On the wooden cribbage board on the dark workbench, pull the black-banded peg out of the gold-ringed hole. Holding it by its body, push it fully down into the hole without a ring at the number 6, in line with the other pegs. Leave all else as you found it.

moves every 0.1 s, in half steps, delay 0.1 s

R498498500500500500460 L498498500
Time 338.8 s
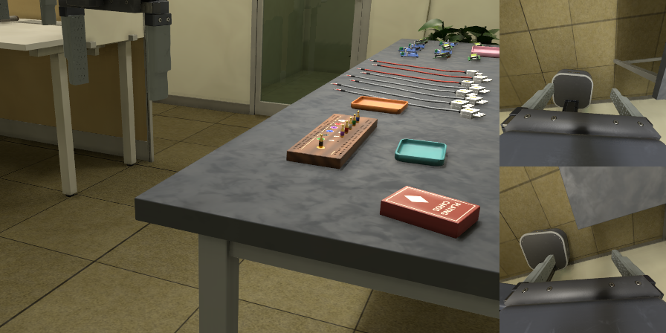C520 R465532401500600500582500443110e415417376 L411522482500600500582500443110e343426469

R504498504500504498460
R511500513500508498460
R527502523502516496460
R542504536502522494460
R552506545502528492460
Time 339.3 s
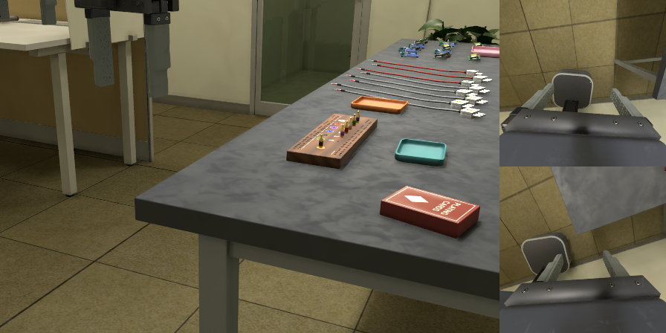C520 R469532404502600501577499437071e418418378 L411522482500600500582500443110e344426469

R561506551505534490460
R565506554505536490468
R565506554505536490500
R565508556505536490500
R565508554505536490500
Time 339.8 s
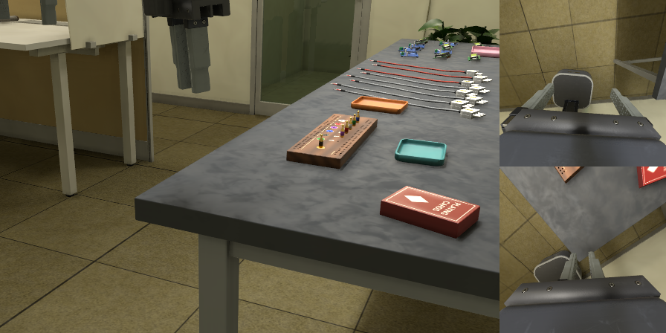C520 R488535419511599502552496414022e430425388 L411522482500600500582500443110e343426469

R563508553503536490500
R563508553503536490500
R563510553505536490500
R563510551505534488500
R565512552503536488500
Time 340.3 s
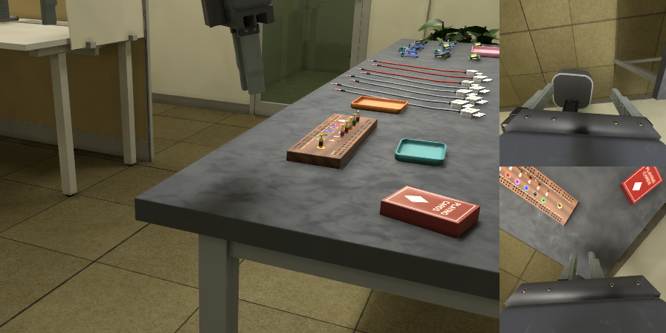C520 R505538433519598500521496402022e439433402 L411522482500600500582500443110e343426469

R563512551503536490500
R563514551505536490500
R563516551505534488500
R558518547505532490500
R546516539502528492500
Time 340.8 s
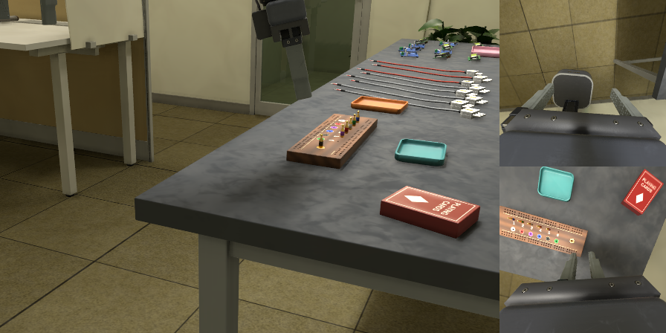C520 R522542446526596496489498401022e445447417 L411522482500600500582500443110e343426469

R535512528502520494500
R521508519502512494500
R510502507502506496500
R502500502500504498500
R500498500
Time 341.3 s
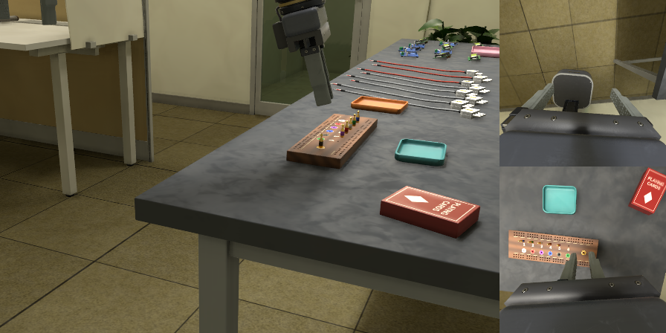C520 R528545450529596494478500402022e448454422 L411522482500600500582500443110e343426469

hold
hold
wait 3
R494494498
hold
hold
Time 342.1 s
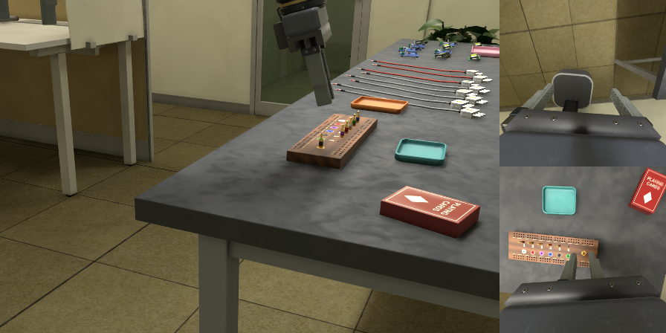C520 R528545450529596493478500402022e447454422 L411522482500600500582500443110e343426469

hold
R498512500
R496526498
R496544498
R496550498
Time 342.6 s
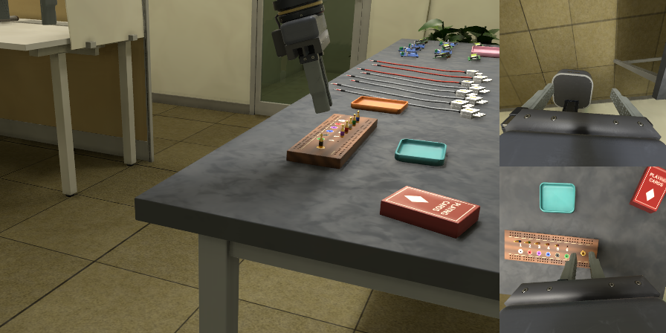C520 R527550450529596493478500402022e448457423 L411522482500600500582500443110e343426469

R496550498
R498540500
R498526500
R498516500
hold
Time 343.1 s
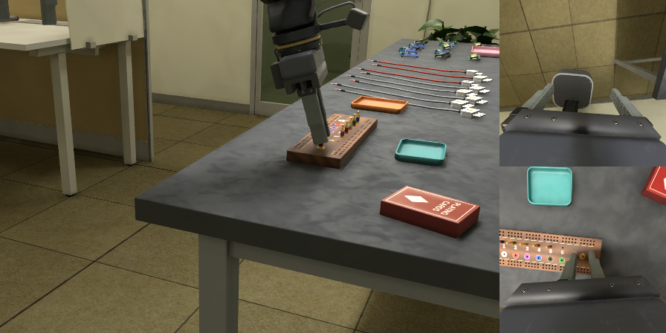C520 R527560450529596493478500402022e450462424 L411522482500600500582500443110e343426469

R498500500
hold
R496498500500498500500
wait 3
R500498500
R500500500500500500478
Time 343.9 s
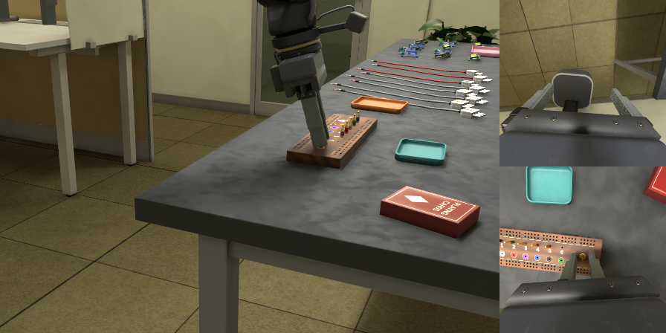C520 R527560450528596494479500402022e451462424 L411522482500600500582500443110e343426469

hold
hold
hold
hold
hold
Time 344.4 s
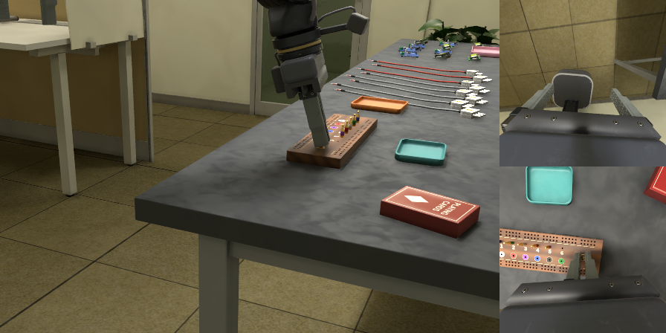C520 R528560450528596494479500402005e451463424 L411522482500600500582500443110e343426469

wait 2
R498496500
R498494500
R498492500
R498490500
R496490500
R496490500
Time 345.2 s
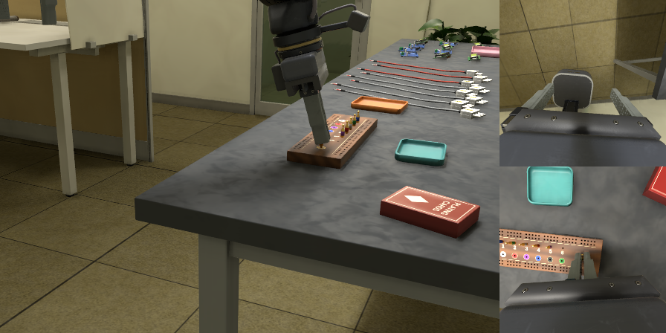C520 R528559450528596494479500402005e450462424 L411522482500600500582500443110e343426469

R496488498
R498486498
R498488500
hold
hold
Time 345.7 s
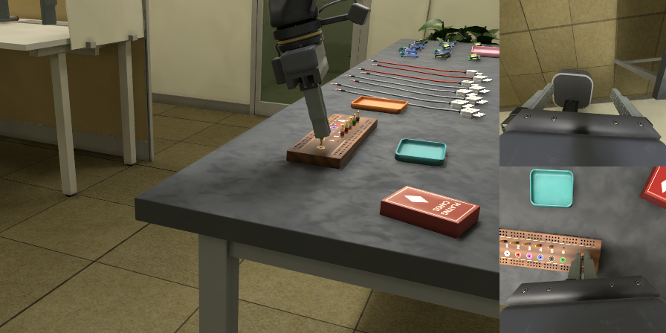C520 R528557450528596493479500402005e450461424 L411522482500600500582500443110e343426469

hold
R504494506
R513490517
R523492527
R528496536
R526500531
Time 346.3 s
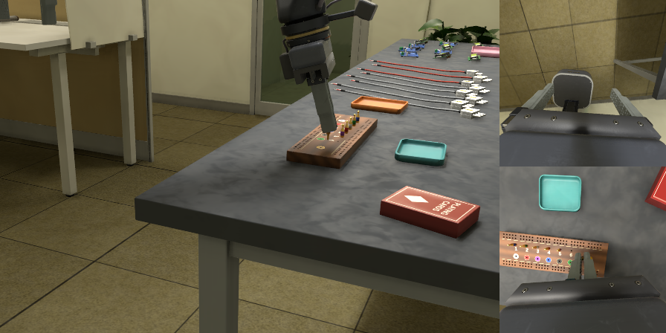C520 R532556455528596493479499402005e452468426 L411522482500600500582500443110e343426469

R519502523
R507502510
R500502504
hold
hold
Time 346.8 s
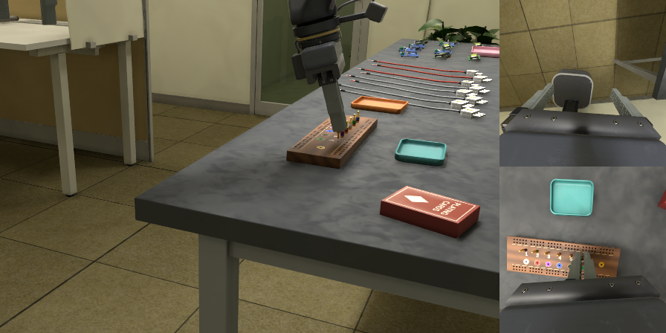C520 R535557459528596494479500402005e453474427 L411522482500600500582500443110e343426469

R498498498
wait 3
R496498500
R496500500
R496502500
R498504498
R498506498
R496508498
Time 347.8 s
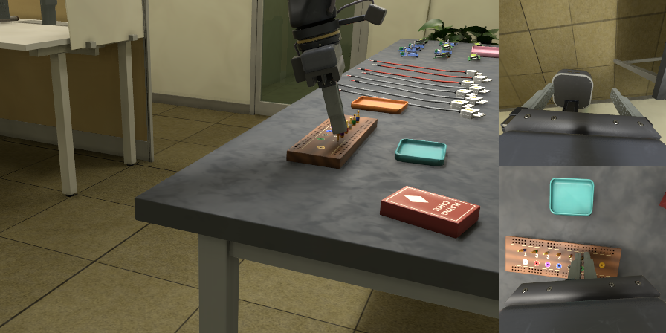C520 R535558459528596494479500402005e453475427 L411522482500600500582500443110e343426469

R496510500
R496508500
R496506500
hold
hold
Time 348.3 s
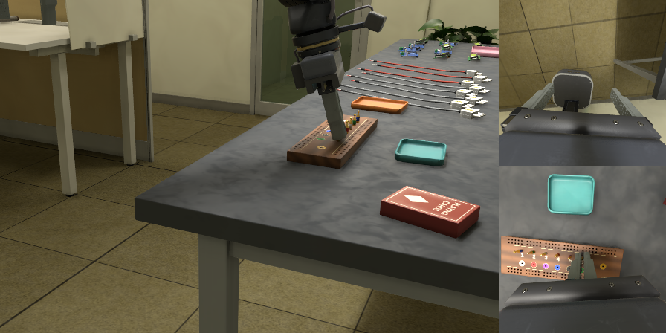C520 R535560459529596494479500402005e453476428 L411522482500600500582500443110e343426469

R496500498500500500510
hold
hold
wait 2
R498496500
R498488500
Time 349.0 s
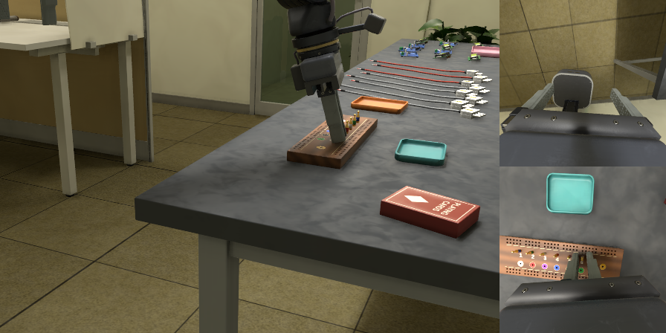C520 R535561458528596493479500402015e453476428 L411522482500600500582500443110e343426469

R498478500
R496462500
R496444500
R492428496500500500525
R483418489
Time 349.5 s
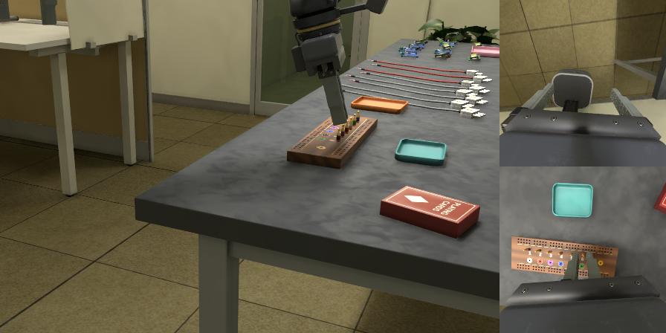C520 R535550458528596494479500402015e452470427 L411522482500600500582500443110e343426469

R469420482
R457428476
R455444476
R461460478
R471476482
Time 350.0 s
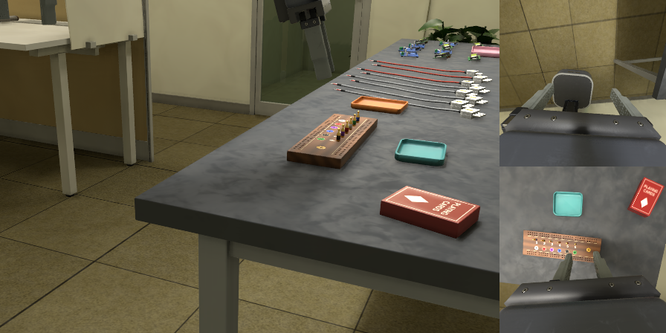C520 R526534453529596494479500402040e445450422 L411522482500600500582500443110e343426469

R484488491
hold
hold
hold
hold
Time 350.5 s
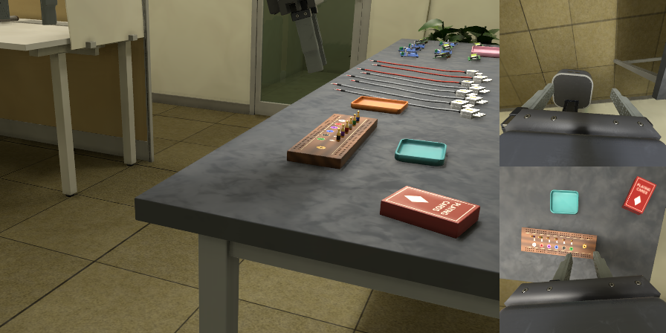C520 R524533452528596493479500402040e443447421 L411522482500600500582500443110e343426469

hold
hold
hold
hold
hold
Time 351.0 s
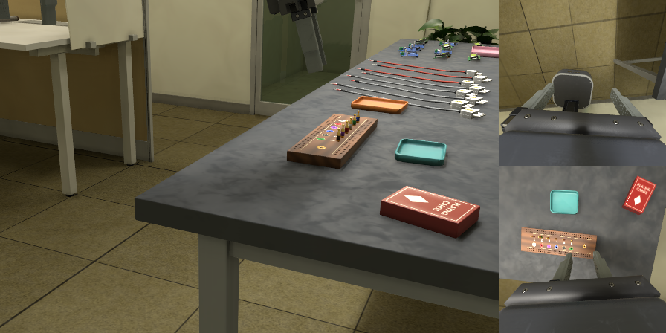C520 R524533452528596493479500402040e443447421 L411522482500600500582500443110e343426469

done
